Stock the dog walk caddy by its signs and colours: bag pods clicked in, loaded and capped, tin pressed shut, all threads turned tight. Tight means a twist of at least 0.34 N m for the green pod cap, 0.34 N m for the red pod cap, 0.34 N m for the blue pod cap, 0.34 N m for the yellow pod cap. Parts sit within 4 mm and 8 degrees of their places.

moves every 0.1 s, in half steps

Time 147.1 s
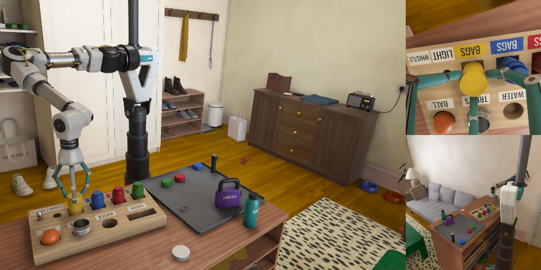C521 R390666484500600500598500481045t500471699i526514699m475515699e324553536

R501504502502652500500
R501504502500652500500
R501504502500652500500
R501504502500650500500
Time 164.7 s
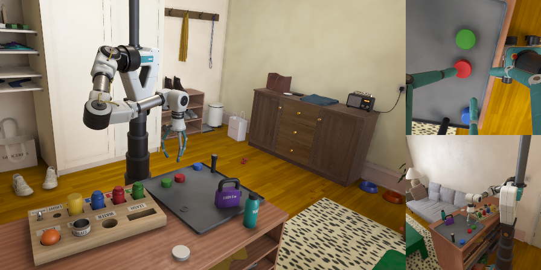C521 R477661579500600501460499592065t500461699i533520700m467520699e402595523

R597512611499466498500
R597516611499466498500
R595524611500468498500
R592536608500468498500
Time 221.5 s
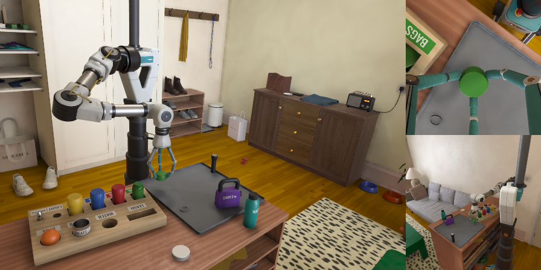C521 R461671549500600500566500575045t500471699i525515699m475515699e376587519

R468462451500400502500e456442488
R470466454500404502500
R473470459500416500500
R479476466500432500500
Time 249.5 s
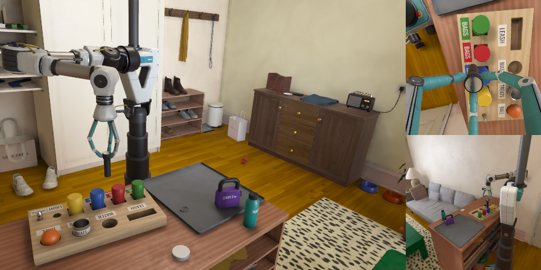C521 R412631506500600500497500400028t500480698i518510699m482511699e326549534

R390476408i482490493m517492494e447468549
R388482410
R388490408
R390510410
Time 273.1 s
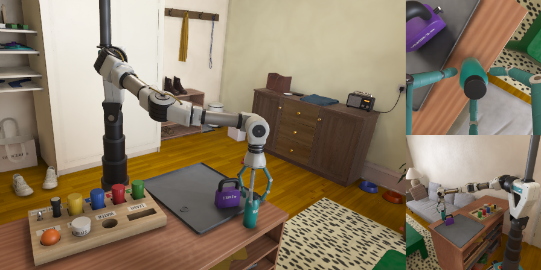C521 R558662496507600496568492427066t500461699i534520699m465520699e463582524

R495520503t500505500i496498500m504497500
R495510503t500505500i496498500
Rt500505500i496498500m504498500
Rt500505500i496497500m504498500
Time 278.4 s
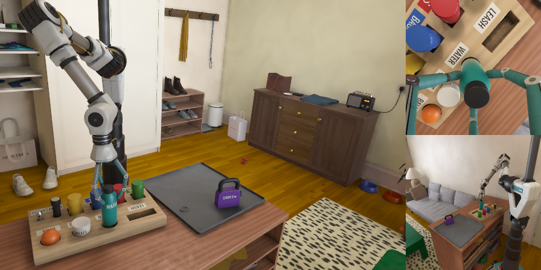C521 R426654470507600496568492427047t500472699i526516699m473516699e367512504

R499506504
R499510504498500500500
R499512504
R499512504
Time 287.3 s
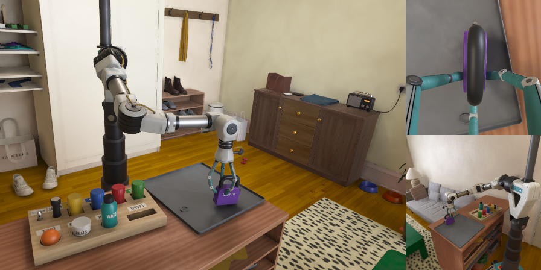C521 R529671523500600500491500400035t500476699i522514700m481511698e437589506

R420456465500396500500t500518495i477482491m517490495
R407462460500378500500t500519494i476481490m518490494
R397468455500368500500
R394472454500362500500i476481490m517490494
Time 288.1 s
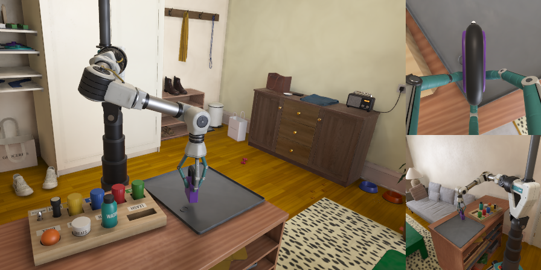C521 R498661509501600500598499480034t500476699i522513699m482511698e412555491

R392480452500358500500i478480490e443384499
R392480454500358502500e441388507
R392482452500358502500e448396512
R392488454500356502500m515490495e453410516
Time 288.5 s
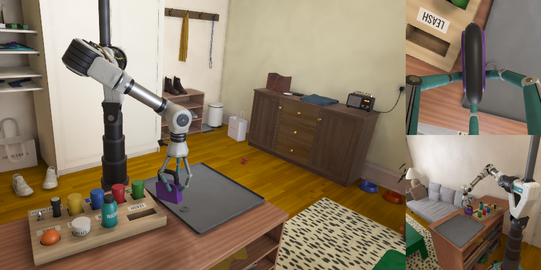C521 R481659501501600500583500556034t500476699i523513699m483511698e403536491

R396492455500362502500
R401496456500370502500
R414506463500388502500
R431514471500410502500
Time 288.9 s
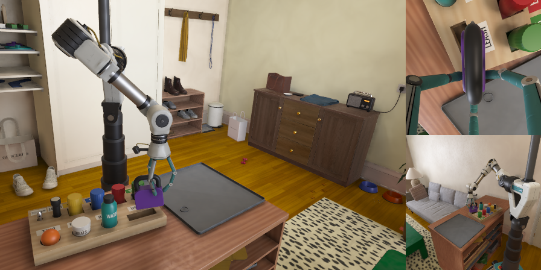C521 R466658494501600500531500595034t500476699i523513699m483511698e396523494

R451524480500436502500t501519494m514490495
R472528489500462502500
R486524497t501519494i477480490m513491496
R496514501
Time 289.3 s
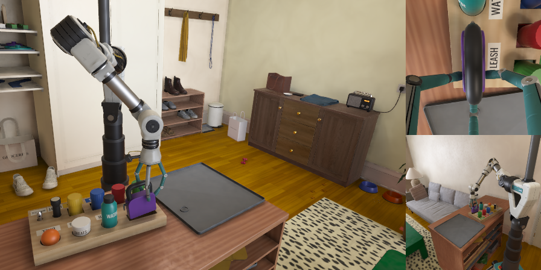C521 R459663491500600500496500600034t500476699i523512699m483511698e395522495

hold
hold
hold
Rt501519494i477479489m512491496
R503498507497500505500
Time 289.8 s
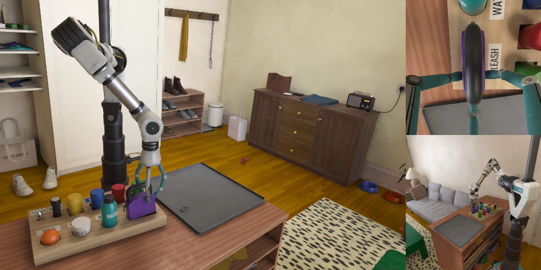C521 R459664490500600500495500600034t500476699i523512699m482511698e396523494

R506500508493502511500
R510502511491502514500t501519494m511492496
R510502509491502514500
R506504508493502511500
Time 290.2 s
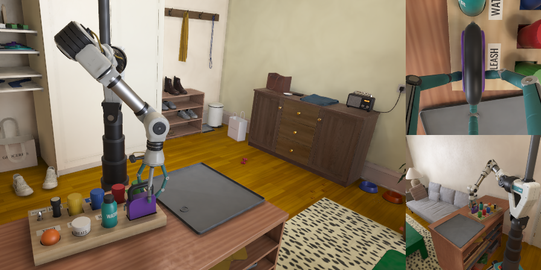C521 R460665491493600496496503600034t500475699i523512699m482510698e399527493

R503506505t501520494m510493497
R499510504
R498510501
R498510501
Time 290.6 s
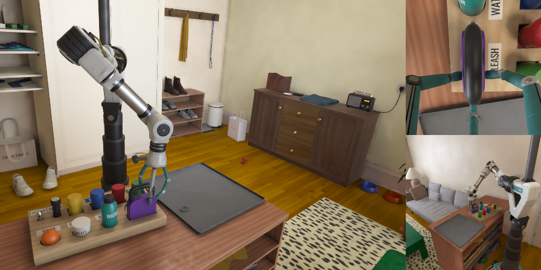C521 R460667491491599495497505600034t500475699i523512699m482510698e400529493

R498510501
R497510503t501519494i478478489m509493497
R497510503
R498510501
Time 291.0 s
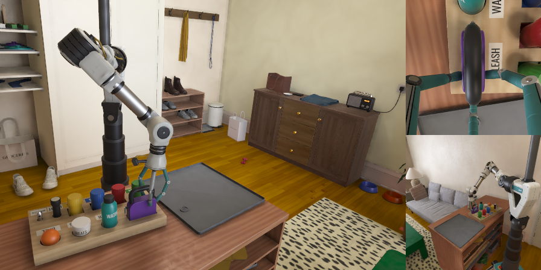C521 R460669492491599495497505600034t500475699i523512699m482510698e401531492

R498510501
R498510501
R497510503
R497508503
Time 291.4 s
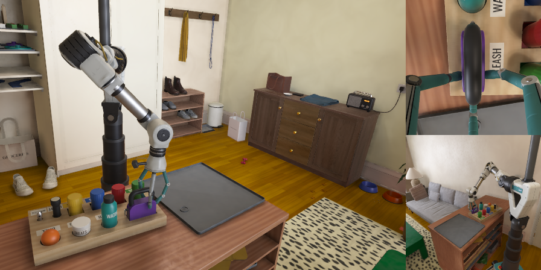C521 R460671491491599495497505600034t500475699i523512699m482510698e402532492

R499508504
R500508502
R498508501t501520494m509493498
R498504501
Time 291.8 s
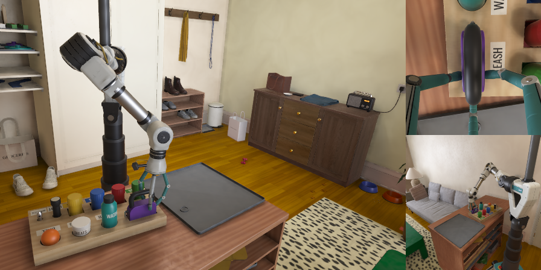C521 R460673491491599495497505600034t500475699i523512699m482510698e402534492

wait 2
Rt501510498i489489496m504496499
R498498501t500499500i500500501m501500500
R498494501i501500500m499500500
R498492501t500499500i501500500m499501500
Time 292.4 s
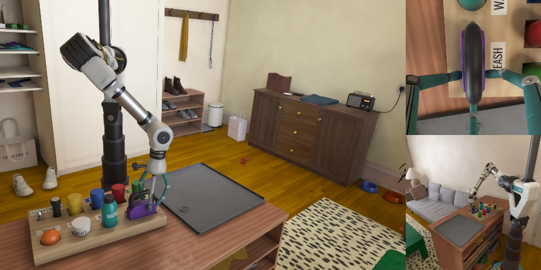C521 R460673491491599495497505600038t500473699i525513700m481511699e402534492

R498482501t500499500i501500499m498501500
R497468503t500498500i502501500m498501500
R497444503t500492500i506503499m492505500
R497420503t500494500i505503500m492505500
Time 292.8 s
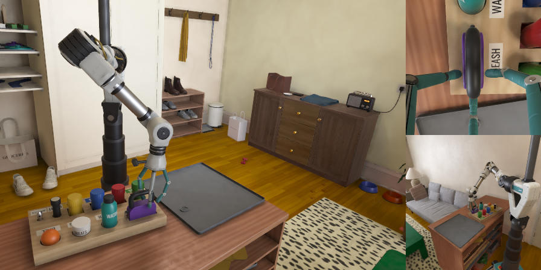C521 R460668491491599495497505600050t500467699i529516699m475515699e401531492

R500400502i502502500
R498388501t500498500i501502500m496502500
R498386501t500493500i506504500m492504500
R497392503t500493500
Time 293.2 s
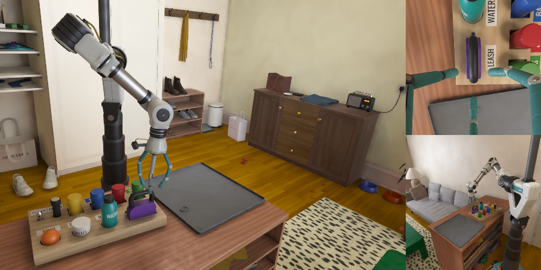C521 R460653491491599495497505600060t500463699i532518699m469518699e396520495

R497414503
R497438503
R498464501
hold
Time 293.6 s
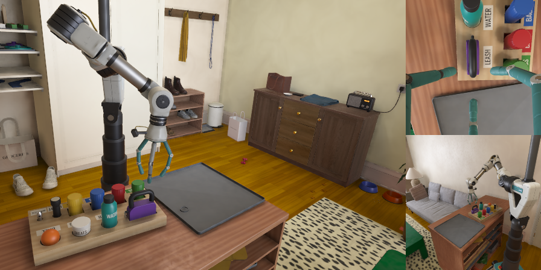C521 R460641491491599495497505600069t500459699i536520699m464520699e391514498

hold
hold
hold
hold
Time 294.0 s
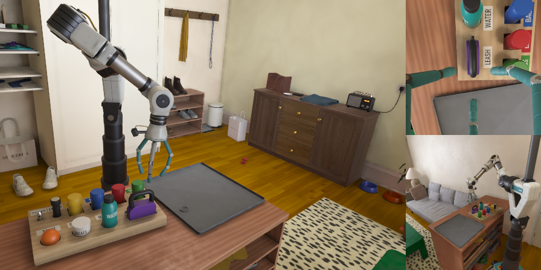C521 R460641491491599495497505600069t500459699i536520699m464520699e391514498

hold
R500498502
hold
hold
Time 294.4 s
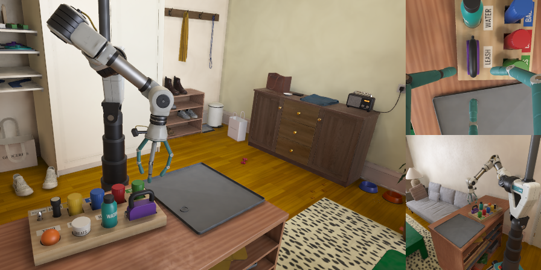C521 R460641491491599495497505600069t500459699i536520699m464520699e391514498

R499498504
done
